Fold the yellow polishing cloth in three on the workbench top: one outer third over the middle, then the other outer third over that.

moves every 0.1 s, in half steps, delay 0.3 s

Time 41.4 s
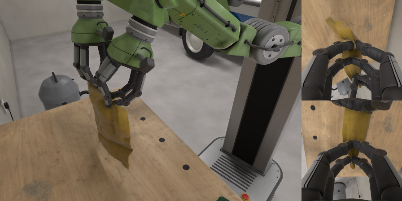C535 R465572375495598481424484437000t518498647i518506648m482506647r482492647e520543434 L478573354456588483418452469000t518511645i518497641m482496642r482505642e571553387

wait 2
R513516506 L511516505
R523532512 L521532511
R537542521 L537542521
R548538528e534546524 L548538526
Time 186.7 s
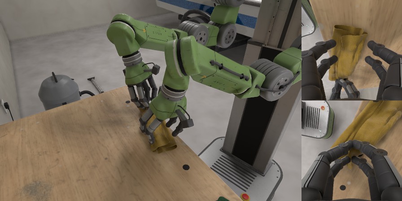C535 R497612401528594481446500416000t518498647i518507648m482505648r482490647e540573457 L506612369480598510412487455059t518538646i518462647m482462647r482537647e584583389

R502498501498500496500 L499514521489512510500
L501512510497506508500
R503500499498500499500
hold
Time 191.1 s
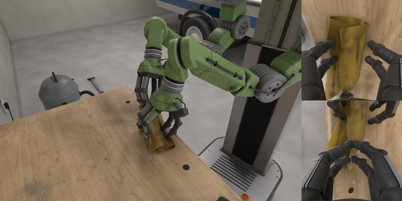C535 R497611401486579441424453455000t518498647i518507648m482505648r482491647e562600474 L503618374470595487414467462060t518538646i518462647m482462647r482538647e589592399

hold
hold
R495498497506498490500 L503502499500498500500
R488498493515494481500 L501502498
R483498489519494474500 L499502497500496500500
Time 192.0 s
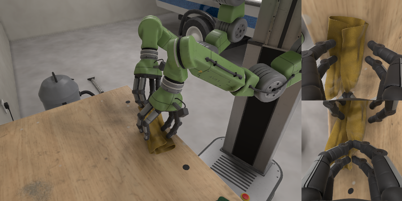C535 R495611400495584446420464451000t518498647i518507648m482505648r482491647e555597470 L502618374471595486414468460060t518538646i518462646m482461646r482538647e588592399

R483498489520492472500 L499502497499496502500
R483500489520494472500r500543468 L499502497499496502500m500500501
R483500489520494472500 L499502497500496500500
R483500489520494472500 L499502497500494500500
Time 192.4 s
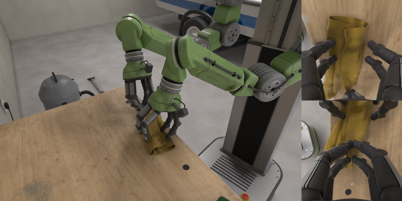C535 R491612398515590458418488444000t518498647i518507648m482505648r482491647e542586462 L502618373471595486415468458060t518538646i518461647m482461646r482537647e588591399

R485500490520494472500 L499504497
R485502490519494474500 L499504497499496502500
R488500493516494479500 L502502497500496500500i500500501m500501500
R493498496509496486500
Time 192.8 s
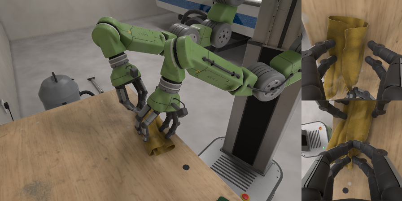C535 R488612396535589472421512440000t518498647i518507648m482505648r482491647e530572454 L501618372472595485417468455061t518538646i518461647m482461647r482538647e587591399

Li500501500
L504502500499500502500
hold
hold
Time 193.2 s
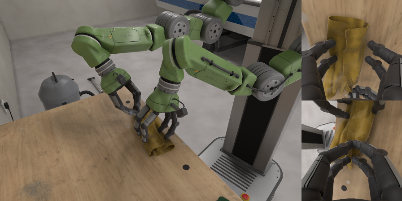C535 R485612395550585484427531439000t518498647i518507648m482505648r482491647e519561447 L501618372472595484418468453060t518538646i518462647m482462647r482538647e587590399

Li500499500
hold
Lm500499500
hold
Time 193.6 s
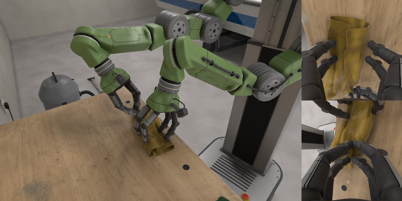C535 R485612395550585483427531439000t518498647i518507648m482505648r482491647e519561447 L501618372472595484418467453059t518538646i518462646m482462646r482538647e587591399

hold
hold
Li500498500
hold
Lm500499500
hold
hold
hold
hold
hold
hold
Lm500499501
hold
hold
Li500498501m500498500
hold
hold
hold
hold
hold
Li500498500
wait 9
Li500499500m500499500
hold
hold
L503492499t500505500i500493500m500493500r500505500
L504482500t500511500i500486500m500486500r500511500
L504470500499500502500t500515500i500481499m500482500r500516500
L507466504498500503500t500515500i500485500m500485500r500516500
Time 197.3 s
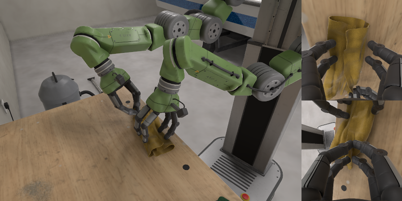C535 R485612395550585483427531439000t518498647i518507648m482505648r482491647e519561447 L501618372472595484418467453060t518538646i518462647m482462646r482538647e587591399

L513472513497502505500i500492500m500492500
L522482521496502507500
L527492532495506511500
R504498500 L531496541494508513500
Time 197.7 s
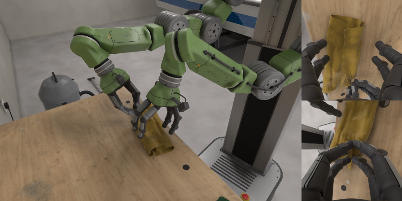C535 R485612395550585483427531439000t518498647i518507648m482505648r482491647e519561447 L501613372470594483418466453096t518555647i518443647m482443647r482555647e587589399

L532500546494508513500
L532498546491508514500
L530506550492510516500
L526510549491512518500
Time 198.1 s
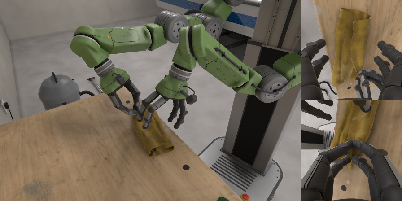C535 R485612395550585483427531439000t518498647i518507648m482505648r482491647e519561447 L506611379463591481419458458100t518558647i518442647m482442647r482558647e593595403

L522518547492512521500
L517524544492512521500
L512532541493510519500
L508532536493508519500
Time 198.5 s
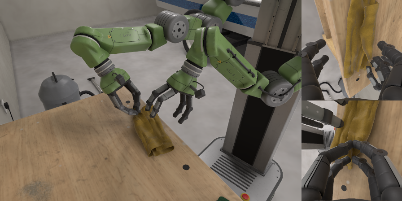C535 R485612395550585483427531439000t518498647i518507648m482505648r482491647e519561447 L511612389451584479423446467100t518558647i518442647m482442647r482558647e603604409

L505532529495506516500
L502532523496506514500
L499530516498504511500
L500524512499502509500
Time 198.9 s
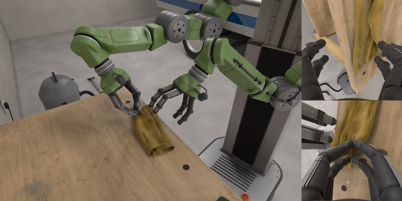C535 R485612395550585483427531439000t518498647i518507648m482505648r482491647e519561447 L513619397438575478429434475100t518558647i518442647m482442647r482558647e615612413

L501514506500502504500
hold
hold
hold
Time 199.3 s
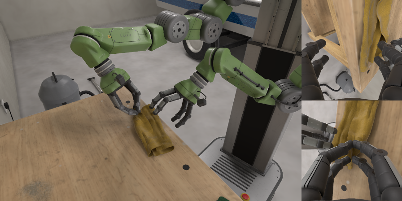C535 R485612395550585483427531439000t518498647i518507648m482505648r482491647e519561447 L512624400433571478433429478100t518558647i518442647m482442647r482558647e622615414

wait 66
L503500502
L505506503
L508514505500502500500
L510518504
L508516503500502500500
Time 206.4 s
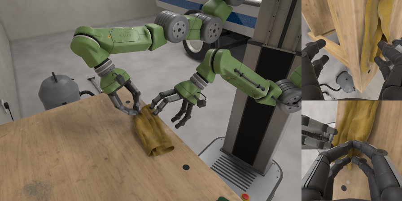C535 R485612395550585483427531439000t518498647i518507648m482505648r482491647e519561447 L512624400433571478433429478100t518558647i518442647m482442647r482558647e623616414

L505516503
L503516502
L503516499
L503514499
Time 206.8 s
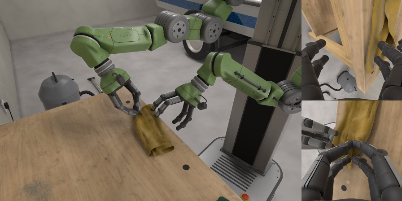C535 R485612395550585483427531439000t518498647i518507648m482505648r482491647e519561447 L513628401433571479432429479100t518558647i518442647m482442647r482558647e626617414

L503510499
L500506500
R504494500 L496502500500496500500
R503490502 L491500499500492500500
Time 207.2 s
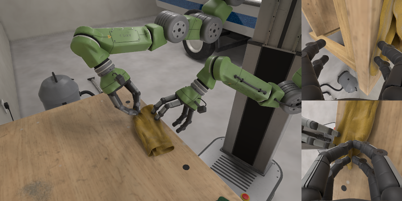C535 R485612395550585483427531439000t518498647i518507648m482505648r482491647e519561447 L513631401433571479432429479100t518558647i518442647m482442647r482558647e627617414

R503490502501502498500 L489500498500490500500
R503490502502504497500 L488500497500490500500t501500500
R503492502502506497500 L486500496500490500500
R505494503502506497500 L485500498500490500500
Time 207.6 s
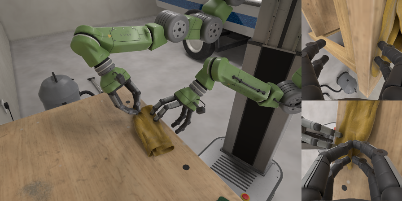C535 R485611395550585483427531439000t518498647i518507648m482505648r482491647e519560447 L512632401433571477433429477100t518558646i518442647m482442647r482558647e625617414

R507496504502506497500 L485500498500490500500r500499499
R508496505501508498500 L487498499500490500500
R509498508501508498500 L488498497500490500500
R511500509500508496500 L488498497500492500500t500499500r500499500
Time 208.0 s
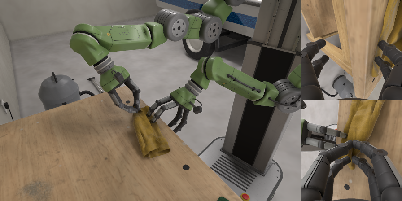C535 R486610395551584483426534442000t518498647i518507648m482505648r482491647e519559447 L509632400435571473435429473101t519559646i518442647m482442647r482559647e622616415

R508498505
L497498501500498500500
L502500501t499499501r500500501
hold
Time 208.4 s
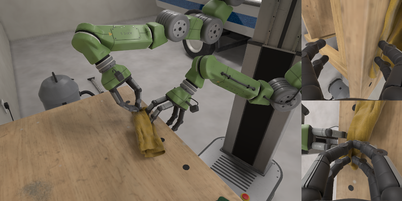C535 R487610397552583480423535447000t518498647i518507648m482505648r482491647e520561449 L506632400437571468437429469101t519559646i518442647m482442647r482558646e618615415

hold
hold
hold
Lt500498500
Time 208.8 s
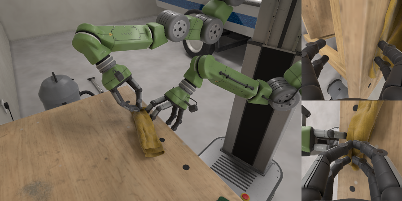C535 R487610397553583480423536447000t518498647i518507648m482505648r482491647e520561449 L505632400437571468437429468101t518559647i518442647m482442647r482558646e617614416

hold
Lr500499501
hold
Lr500498500
Lt501498500
hold
hold
hold
Lt500498500
hold
hold
hold
hold
hold
Lt499498500
hold
hold
hold
Lr500498500
hold
hold
hold
Lt501498501
hold
hold
hold
hold
Lt500498500
hold
Lr500499501
hold
hold
hold
hold
Lr500498500
hold
hold
hold
Lt499499500
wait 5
Lt501498500
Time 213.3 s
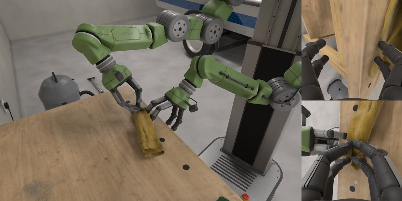C535 R487610397553583480423536447000t518498647i518507648m482505648r482491647e520561449 L505632400437570468437429468100t519558647i518442647m482442647r482558647e617614416

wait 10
Lt500499501
hold
hold
hold
hold
hold
hold
Lt499498500
hold
hold
Lt500498500
hold
hold
hold
hold
Lt501498500
hold
hold
hold
hold
hold
hold
Lt500499500
hold
hold
hold
Lt499498500
hold
hold
hold
hold
hold
hold
Lt501499501
hold
hold
hold
hold
hold
hold
hold
Lt500498500r500499500
hold
hold
hold
Lt499498500r500498500
hold
hold
hold
hold
Lr500499500
Lt501499500
hold
hold
hold
hold
Lr500498501
hold
Lt500498501
hold
hold
hold
hold
hold
Lt500498500r500499500
hold
hold
hold
Lt499498500
hold
hold
hold
hold
Lt501499500
hold
hold
hold
R508496503 Lt500498500
R512494507
R515494510501498498500
R517496511
R518498509
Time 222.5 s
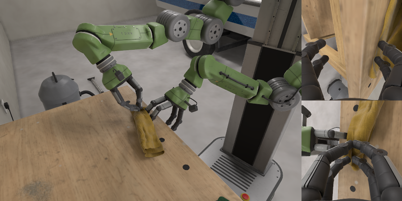C535 R488609397553583480423536447000t518498647i518507648m482505648r482491647e521561450 L505632400437570468437429468100t519558646i518442647m482442647r482558647e617614416

R518500509
R515500507
R513502506
Lt500499501
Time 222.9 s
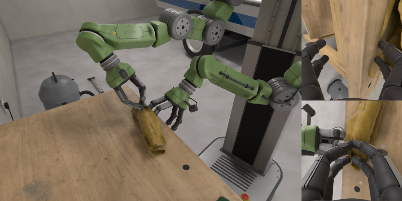C535 R490609399553582481424537447000t518498647i518507648m482505648r482491647e523560451 L505632400437571468437429468100t519558646i518442647m482442647r482558647e617614416

hold
hold
hold
hold
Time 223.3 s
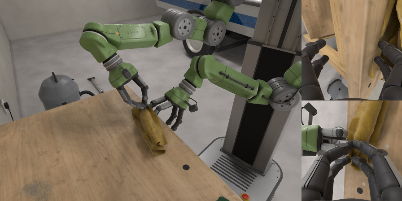C535 R492610400553582481424537447000t518498647i518507648m482505648r482491647e525560452 L505632400437570468437429468100t519558647i518442647m482442647r482558647e617614416

hold
hold
Lt500498500
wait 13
Lt499498500
Lr500498501
hold
Lt500498500
hold
hold
Lt501499500
hold
hold
hold
Lr500498500
hold
hold
hold
hold
hold
hold
hold
hold
Lt500499501r500499500
hold
hold
Lr500498500
hold
hold
hold
hold
Lt499498500
hold
Lr500499500
hold
R503498502 Lt500498500
hold
Lt501498500
hold
hold
hold
hold
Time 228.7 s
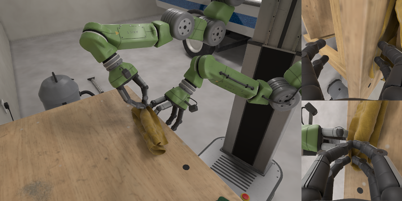C535 R492610400553582481424537447000t518498647i518507648m482505648r482491647e525560452 L505632400437570468437429468100t518558647i518442647m482442647r482558646e617614416

Lr500499501
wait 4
R503498499 Lr500498500
hold
hold
R504502500
R505508503
R505512503
R503512502
R504510500
R503510499
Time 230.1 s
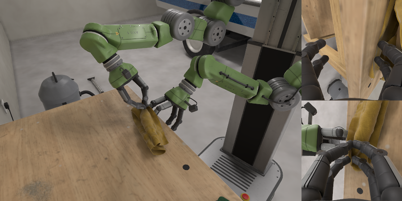C535 R492610400553582481424537447000t518498647i518507648m482505648r482491647e525561452 L505632400437570468437429468100t519558647i518442647m482442647r482558647e617614416

R501510498 Lt499498500
R498510499501502503500
R498510496
R499508497498502503500
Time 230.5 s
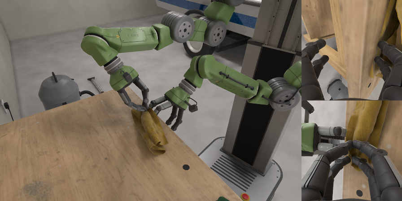C535 R492613400554582481424537447000t518498647i518507648m482505648r482491647e525563452 L505632400437570468437429468100t519558647i518442647m482442647r482558647e617614416

R498506496 Lt500499500
R499506497
R501504498 Lt501499501
hold
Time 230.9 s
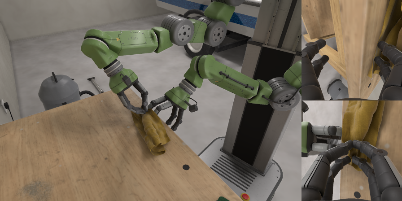C535 R491615400552583479423535447000t518498647i518507648m482505648r482491647e525567452 L505632400437570468437429468100t518558646i518442647m482442647r482558647e617614416

hold
R502502501500506504500
R500506500498510506500 Lt500498500
R502508501497510505500
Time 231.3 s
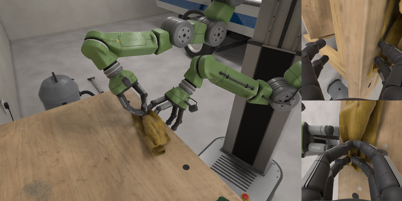C535 R491616399552583479423535447000t518498647i518507648m482505648r482491647e525567452 L505632400437570468437429468100t518558647i518442647m482442647r482558647e617614416

R502506501497508505500e509518508 L503498499
L504496500
R503500499 L506492502
R503500499500502500500 L510488504r500499500
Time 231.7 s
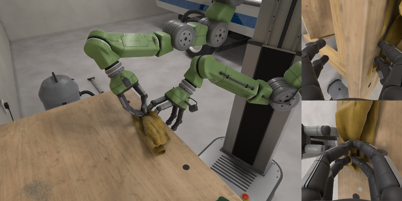C535 R491617399548584476419532451000t518498647i518507648m482505648r482491647e527572454 L505632400437570468437429468100t519558647i518442647m482442647r482558647e617614416

R503498499 L513484506
L515482507t500501500r500501500
L516480508
L520480506
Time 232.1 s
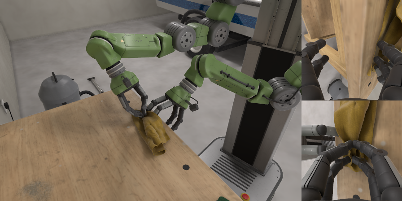C535 R490618399546585474417531453000t518498647i518507648m482505648r482491647e528573455 L506631400437571468437429468099t519557647i518442647m482442647r482557647e618614416

L523478505
L525478506501500498500
L526480504
L525480502502500497500
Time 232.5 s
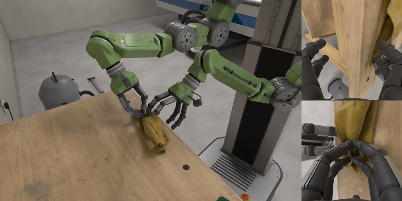C535 R490618399546585474417531453000t518498647i518507648m482505648r482491647e528573455 L509628401437571468437429468100t519557647i518442647m482442647r482557647e619614416

L523480501503500495500
L523482501503500495500
L523484498502500497500
L515490498
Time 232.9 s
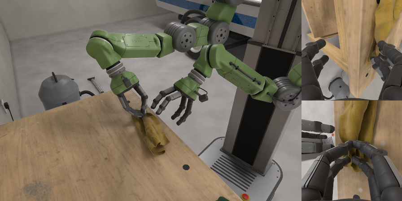C535 R490618399546585474417531453000t518498647i518507648m482505648r482491647e528573455 L514624402438572468436430468100t519558647i518442647m482442647r482557647e621614416

L507496500501500498500
hold
hold
hold
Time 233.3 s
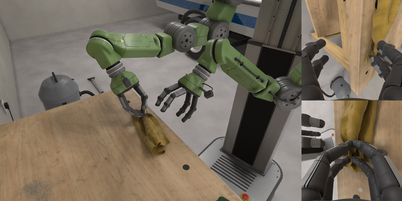C535 R490618399546585474417531453000t518498647i518507648m482505648r482491647e528573455 L518621402440574470434432467100t519558647i518442647m482442647r482557647e622614416

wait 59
R506496502t500529480i500457468m500458467r500541471 L508496491
R508494503t500514489i500473482m500474482r500526484 L516494482501500498500
R510494504t500492497i500500495m500502495r500501496 L519494477501502498500
R510496504t500482500i500515499m500516499r500488500 L519494477
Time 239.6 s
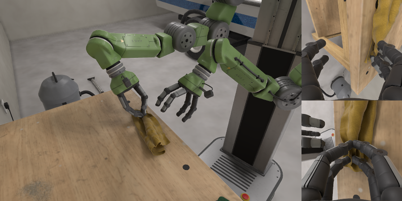C535 R490618399546585474417531453000t518498647i518507648m482505648r482491647e528573455 L518621402440574470434433466100t519558647i518442647m482442647r482557647e621614416

R508498505t500483501m500517500r500485501 L519494477499502497500
R507496504m500515501r500486502 L519492477
R507496504m500506500r500494500 L519492477501502498500
R508496503t500499500m500501500r500499500 L519494477
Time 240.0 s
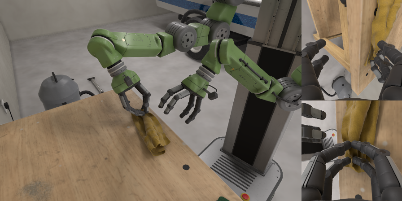C535 R492617400546585474417531453003t518490645i518509645m482509645r482490645e529573455 L521620398440575471433434467100t519558647i518442647m482442647r482557647e623614414

R508496503r500501500 L519494477501502498500
R508496503 L517494480
R508498503 L512496489
hold
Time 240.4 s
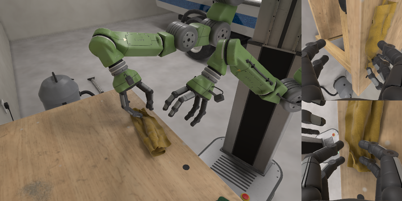C535 R492617400546585474417531453027t518478647i518521647m482523646r482477646e530573456 L524619393441576472431435467100t519558647i518442647m482442647r482557647e625614413

hold
hold
R502492501 L503498499
R502484501
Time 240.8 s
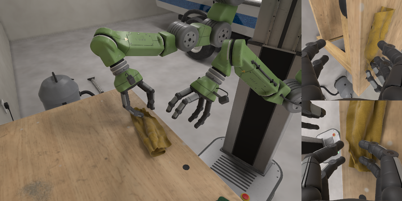C535 R493617401546585474417531453027t518478647i518521647m482522646r482478646e531573456 L526618391442576473431435468100t519558647i518442647m482442647r482557647e626614412

R500480500
R501478498
R501476498
R499474497
R499472494501502503500
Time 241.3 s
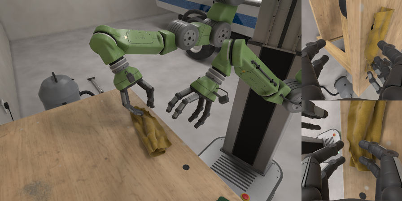C535 R493615401546585474417531453027t518478647i518521647m482522646r482478646e530571456 L526618391442576473431435468100t519558647i518442647m482442647r482557647e626614412

R496470491500504507500
R493470489500508512500
R492474486500510514500e506498494
R490476482501512517500e510500495 Le491504499
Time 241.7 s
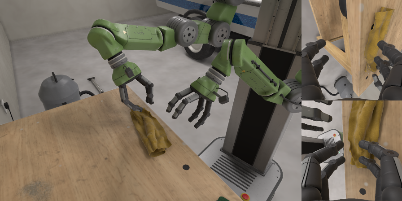C535 R493610400546585474417530453027t518478647i518521647m482522646r482478646e530568456 L526618391442576473431436468100t519558647i518442647m482442647r482557647e626614412

R490480482501512517500
R495488490501510510500
hold
hold
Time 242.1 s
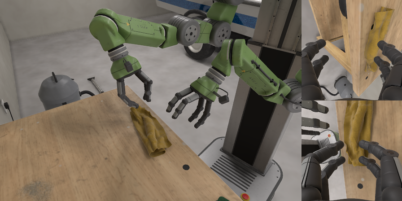C535 R490605397535589471411522459027t518478647i518521647m482522646r482478646e531567455 L526618391442576473431436468100t519558647i518442647m482442647r482557647e626614412

R502500489509498501500t500497500i500503500m500502500r500497500 L503504499499506502500
R503502476519498500500t500492500i500509500m500508500r500492500 L502508497498510503500
R507504467524498499500t500490500i500511500m500510500r500490500 L502514494498512506500
R508508465525498497500r500492500 L502514494497512508500
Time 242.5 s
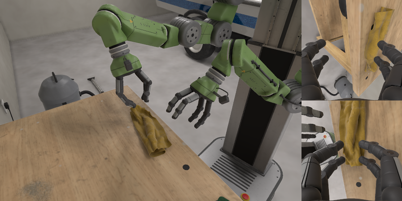C535 R489603395530591470409518463027t518478647i518521647m482522646r482478646e532568455 L526618391442576473431435468100t519558647i518442647m482442647r482557647e626615412

R508512465525498497500 L500518496496512510500
R508514465527498498500m500502500 L500520496496512510500
R509518463527498498500 L496524495497508512500
R510520461524500499500 L493526496497504512500
